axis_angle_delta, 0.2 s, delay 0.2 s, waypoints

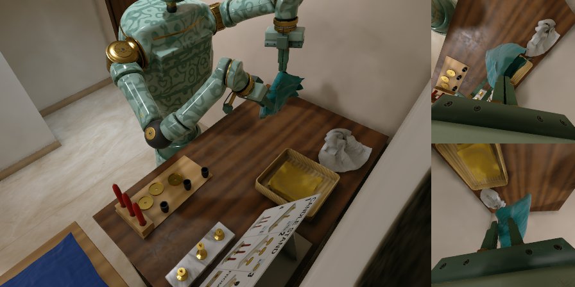R 527 -16 338, 27 61 -75, -96 10 -26, 22. L 520 70 436, 12 0 -99, 92 37 11, 1. Base. Camera 897 -651 897, -48 50 -72, 74 67 -2

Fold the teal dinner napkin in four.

right position: -0.1 -0.5 -0.1; rotation: -0.94 -0.22 0.27 0.5
left position: 0.0 0.0 0.0; rotation: -0.29 0.14 0.95 1.8; gripper: 0.0
base: 0.0 0.0 0.0
